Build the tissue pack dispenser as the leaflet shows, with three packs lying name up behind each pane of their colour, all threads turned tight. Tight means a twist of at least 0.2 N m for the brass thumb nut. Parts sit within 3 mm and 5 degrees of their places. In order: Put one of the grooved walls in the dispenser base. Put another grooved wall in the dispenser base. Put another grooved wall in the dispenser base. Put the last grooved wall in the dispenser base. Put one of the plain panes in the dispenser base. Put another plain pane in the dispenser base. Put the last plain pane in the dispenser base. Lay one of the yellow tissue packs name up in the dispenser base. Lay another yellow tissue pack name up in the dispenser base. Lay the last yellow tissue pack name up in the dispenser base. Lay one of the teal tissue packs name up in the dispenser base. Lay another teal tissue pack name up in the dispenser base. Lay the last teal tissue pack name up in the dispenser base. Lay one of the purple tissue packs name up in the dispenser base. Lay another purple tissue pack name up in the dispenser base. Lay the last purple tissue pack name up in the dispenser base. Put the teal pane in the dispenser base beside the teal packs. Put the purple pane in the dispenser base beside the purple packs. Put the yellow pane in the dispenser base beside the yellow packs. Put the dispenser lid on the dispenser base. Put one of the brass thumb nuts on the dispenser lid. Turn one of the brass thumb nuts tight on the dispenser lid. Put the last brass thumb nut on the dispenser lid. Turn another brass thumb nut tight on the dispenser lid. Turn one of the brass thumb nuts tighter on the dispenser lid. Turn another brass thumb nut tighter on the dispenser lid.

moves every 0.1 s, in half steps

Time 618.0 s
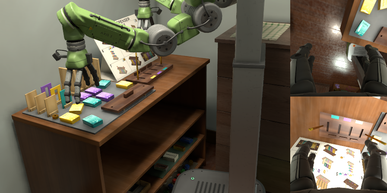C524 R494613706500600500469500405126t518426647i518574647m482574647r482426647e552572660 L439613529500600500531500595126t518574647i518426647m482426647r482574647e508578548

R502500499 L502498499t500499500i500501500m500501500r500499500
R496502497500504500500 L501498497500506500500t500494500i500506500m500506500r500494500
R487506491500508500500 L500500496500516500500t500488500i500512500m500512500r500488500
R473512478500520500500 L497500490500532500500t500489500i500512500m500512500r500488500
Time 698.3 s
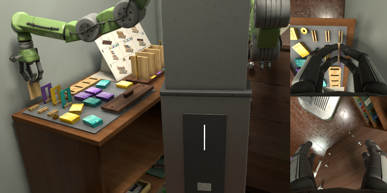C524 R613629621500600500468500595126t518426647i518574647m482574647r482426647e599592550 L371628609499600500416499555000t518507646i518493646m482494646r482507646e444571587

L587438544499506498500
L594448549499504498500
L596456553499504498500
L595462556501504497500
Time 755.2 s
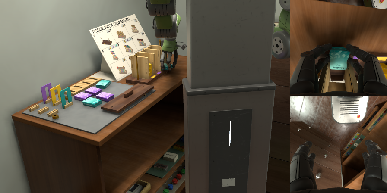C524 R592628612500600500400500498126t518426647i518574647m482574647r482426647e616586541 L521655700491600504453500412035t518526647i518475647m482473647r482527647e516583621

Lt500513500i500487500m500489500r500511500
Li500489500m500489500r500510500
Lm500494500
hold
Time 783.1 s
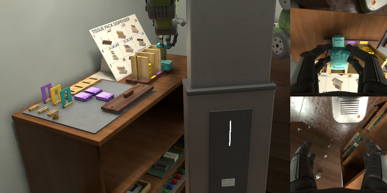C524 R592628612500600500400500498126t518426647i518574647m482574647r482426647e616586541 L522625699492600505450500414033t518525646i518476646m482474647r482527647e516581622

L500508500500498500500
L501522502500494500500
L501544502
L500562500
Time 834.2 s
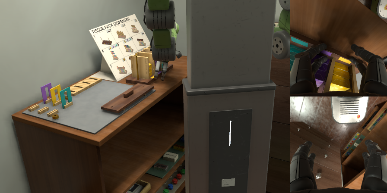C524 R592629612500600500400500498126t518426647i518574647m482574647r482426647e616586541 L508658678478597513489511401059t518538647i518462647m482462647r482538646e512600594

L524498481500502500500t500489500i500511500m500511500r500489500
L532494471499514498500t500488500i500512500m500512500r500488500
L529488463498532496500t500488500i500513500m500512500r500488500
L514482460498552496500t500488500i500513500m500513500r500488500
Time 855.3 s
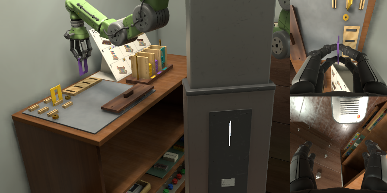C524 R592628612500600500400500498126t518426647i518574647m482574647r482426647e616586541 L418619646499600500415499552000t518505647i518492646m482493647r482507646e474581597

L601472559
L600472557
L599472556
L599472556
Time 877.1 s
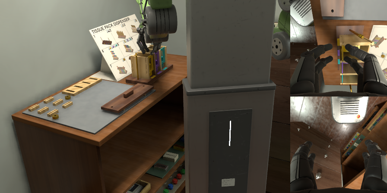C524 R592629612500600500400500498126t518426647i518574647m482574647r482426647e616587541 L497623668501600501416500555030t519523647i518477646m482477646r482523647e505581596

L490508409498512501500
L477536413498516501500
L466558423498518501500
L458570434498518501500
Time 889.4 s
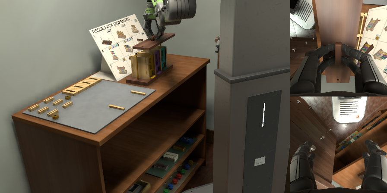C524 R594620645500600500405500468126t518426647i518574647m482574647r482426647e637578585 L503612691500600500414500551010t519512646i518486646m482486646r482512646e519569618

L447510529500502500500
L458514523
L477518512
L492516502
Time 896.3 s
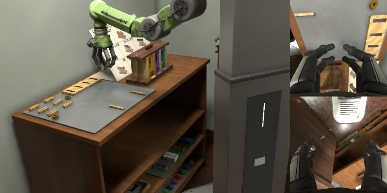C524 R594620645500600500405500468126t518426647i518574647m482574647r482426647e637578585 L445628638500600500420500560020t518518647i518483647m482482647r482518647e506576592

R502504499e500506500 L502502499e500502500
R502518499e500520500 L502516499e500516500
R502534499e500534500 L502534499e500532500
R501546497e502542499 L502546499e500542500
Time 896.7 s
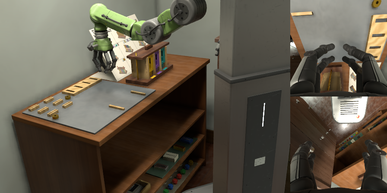C524 R594625645500600500405500468126t518426647i518574647m482574647r482426647e637582585 L445633638500600500420500560020t518518647i518483647m482482647r482518647e506580592

R502550499e502546499 L502548499e500544500
R502548499e500546500 L502546499e500546500
R502538499e498542501 L502536499e500544500
R501522497e499530503 L502522499e498532501
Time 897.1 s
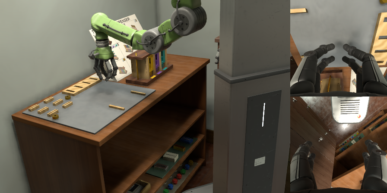C524 R594634645500600500405500468126t518426647i518574647m482574647r482426647e637591585 L445642638500600500420500560020t518518647i518483647m482482647r482518647e506589592

hold
hold
hold
hold
hold
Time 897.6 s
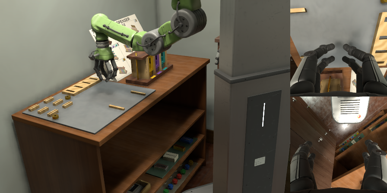C524 R594634645500600500405500468126t518426647i518574647m482574647r482426647e637593585 L445643638500600500420500560020t518518647i518483647m482482647r482518647e506591592

L492498488500492500500
L481498476500482500500
L463498458500466500500
L450498440500452500500
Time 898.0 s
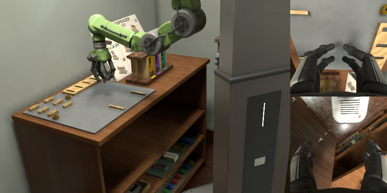C524 R594634645500600500405500468126t518426647i518574647m482574647r482426647e637593585 L442643634500600500415500553020t518518647i518483647m482482647r482518647e504591591

L440500429500442500500
L437502427501438502500
L437504427498438501500
L438506426498440501500
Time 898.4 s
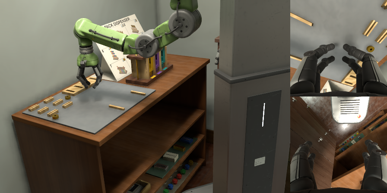C524 R594634645500600500405500468126t518426647i518574647m482574647r482426647e637593585 L429643620500600501401500513020t518518647i518483647m482482647r482518647e498591588

L437508427498440501500
L437514427501440502500
L437518427501440502500
L438520426498440501500
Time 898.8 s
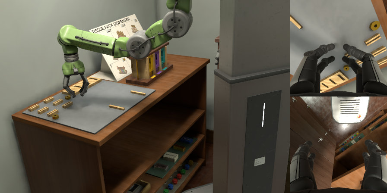C524 R594634645500600500405500468126t518426647i518574647m482574647r482426647e637593585 L414646603501600501407501464020t518518647i518483647m482482647r482518647e488591584

L438522426498440501500
L438526428499442503500
L440528429499444503500
L446524435499448503500
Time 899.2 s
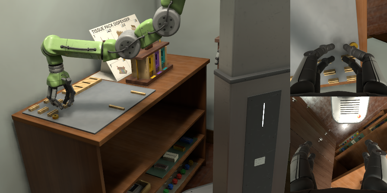C524 R594634645500600500405500468126t518426647i518574647m482574647r482426647e637593585 L402651589501600500426501432020t518518647i518483647m482482647r482518647e477588580

L460518451499460503500
L474510470499476503500
L488504486501488502500
hold
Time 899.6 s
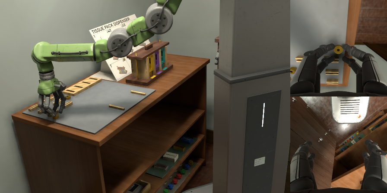C524 R594634645500600500405500468126t518426647i518574647m482574647r482426647e637593585 L394655580500600500446500416020t518518647i518483647m482482647r482518647e471585577

hold
hold
hold
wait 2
L504498500
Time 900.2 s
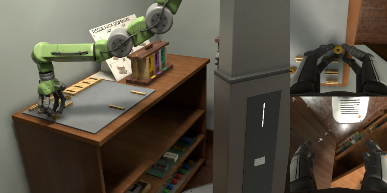C524 R594634645500600500405500468126t518426647i518574647m482574647r482426647e637593585 L394655580500600501446500416020t518518647i518483647m482482647r482518647e471585577

hold
hold
hold
L503508501498500501500
L504518503
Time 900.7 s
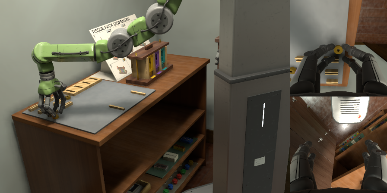C524 R594634645500600500405500468126t518426647i518574647m482574647r482426647e637593585 L394656580500600500446500416020t518518647i518483647m482482647r482518647e472586577

L504522503
L500518500500500500500
L502512499
L502502499500500500500
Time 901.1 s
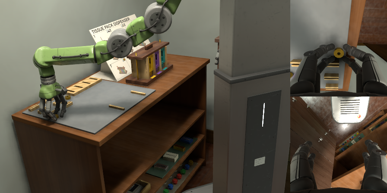C524 R594634645500600500405500468126t518426647i518574647m482574647r482426647e637593585 L394660580500600500446500416020t518518647i518483647m482482647r482518647e471586577

hold
hold
Lt500495500i500505500m500505500r500495500
hold
Lt500495500i500505500m500505500r500495500
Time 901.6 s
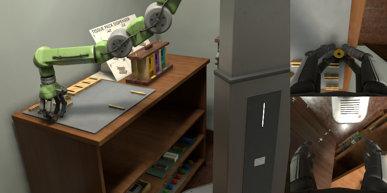C524 R594634645500600500405500468126t518426647i518574647m482574647r482426647e637593585 L395660580500600500446500416013t518515647i518485647m482485647r482515647e471586577

Lt500495500i500505500m500505500r500495500
Lt500495500i500505500m500505500r500495500
Lt500495500i500505500m500505500r500494500
Lt500495500i500506500m500505500r500494500
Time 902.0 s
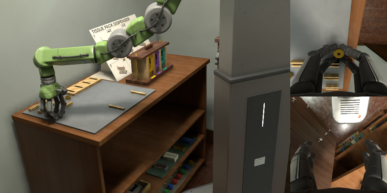C524 R594634645500600500405500468126t518426647i518574647m482574647r482426647e637593585 L395660580500600500446500416002t518509647i518490647m482491647r482510647e471586577

Lt500495500m500505500r500494500
Lt500496497i500508496m500507496r500493496
Lt500491495i500514492m500514492r500486492
Lt500485492i500522488m500522488r500478488
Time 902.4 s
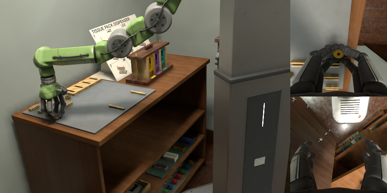C524 R594634645500600500405500468126t518426647i518574647m482574647r482426647e637593585 L395660580500600500446500416000t519506646i518494646m482494646r482506646e471586577

Lm500521490r500479490
L502490499t500487494i500519491m500518491r500482491
L502474499
L512456510500494500500
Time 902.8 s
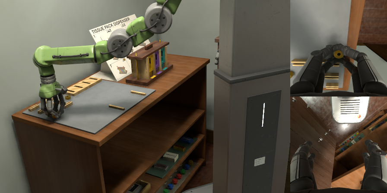C524 R594634645500600500405500468126t518426647i518574647m482574647r482426647e637593585 L395658580500600500446500416000t519503645i518497645m482497645r482503646e471586577

L529442526500486500500
L548440543500476500500
L562442558500466500500
L572448569499462498500
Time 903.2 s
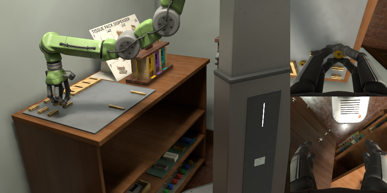C524 R594634645500600500405500468126t518426647i518574647m482574647r482426647e637593585 L401648587499600500457499410000t519503645i518497646m482497645r482503646e480589580

L574452573499460498500
L576456572501458497500
L576458572502458499500
L576458572502458499500
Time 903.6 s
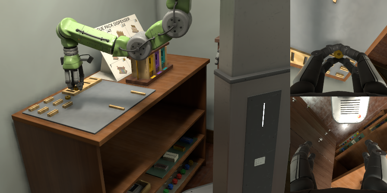C524 R594634645500600500405500468126t518426647i518574647m482574647r482426647e637593585 L416638602499600499485499401000t519503645i518497646m482497645r482503646e491592585

L579456573501458497500
L579458573501458497500
L577460574499458498500
L577460574499458498500
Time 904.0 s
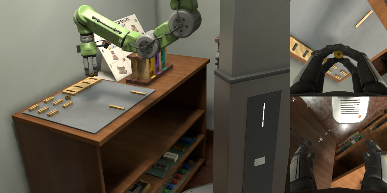C524 R594634645500600500405500468126t518426647i518574647m482574647r482426647e637593585 L434629619499600499519499402000t519503645i518497646m482497645r482503646e500592588

L578462575502458499500
L579464574502458499500
L579466574501460497500
L578468575501460497500
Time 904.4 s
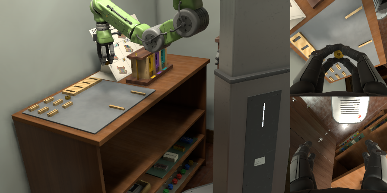C524 R594634645500600500405500468126t518426647i518574647m482574647r482426647e637593585 L450621635499600499547500412000t519503645i518497646m482497645r482503646e507586591

L578472575502458499500
L577474578500458500500
L577476578500460500500
L572482574502462499500
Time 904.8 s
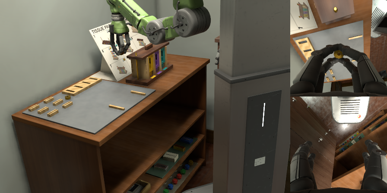C524 R594634645500600500405500468126t518426647i518574647m482574647r482426647e637593585 L466616651499600499571500429000t519503645i518497646m482497645r482503646e511581596

L566492565502466499500
L548504548502474499500
L526516525502486499500
L510516506
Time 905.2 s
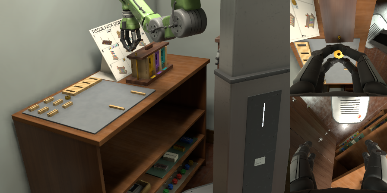C524 R594634645500600500405500468126t518426647i518574647m482574647r482426647e637593585 L476616662499600499583500444000t519503645i518497646m482497645r482503646e513581601

L502508499
hold
hold
hold
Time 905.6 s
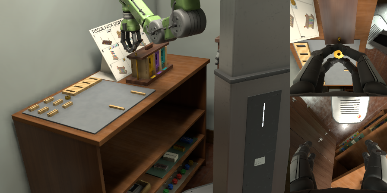C524 R594634645500600500405500468126t518426647i518574647m482574647r482426647e637593585 L476618662500600500583500444000t519503645i518497646m482497645r482503646e513583600

hold
L503498501500494500500
L504498504500490500500
L506498508500486500500
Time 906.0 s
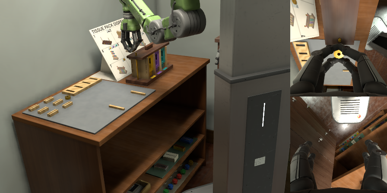C524 R594634645500600500405500468126t518426647i518574647m482574647r482426647e637593585 L476618663500600500585500448000t519503645i518497646m482497645r482503646e513583601

L509500509500482500500e502494504
L510498511502480499500e504492503
Re500500500 L510498511502480499500e502490504
L509498509500480500500e502494504
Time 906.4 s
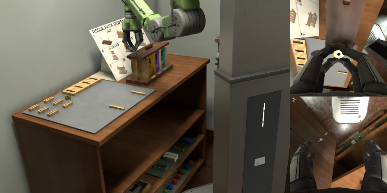C524 R594634645500600500405500468126t518426647i518574647m482574647r482426647e637593585 L478618665500600500592500461000t519503645i518497646m482497645r482503646e513581602

L509498509500482500500e501498506
L509498509500482500500e501504506
L509500509500484500500e501506506
L505506506500488500500e502506504
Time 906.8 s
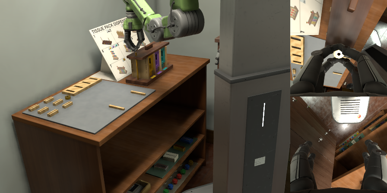C524 R594634645500600500405500468126t518426647i518574647m482574647r482426647e637593585 L480618668500600499596500472000t519503645i518497646m482497645r482503646e513581604

L504510503502492499500
L503510501
L502508499
L501506497
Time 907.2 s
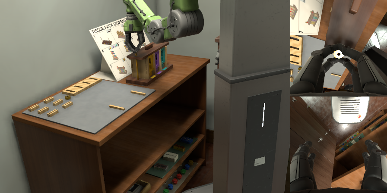C524 R594634645500600500405500468126t518426647i518574647m482574647r482426647e637593585 L480620668501600500597499475000t519503645i518497646m482497645r482503646e513583604

L501506497
L501506497
L501506497
L501504497i500518490
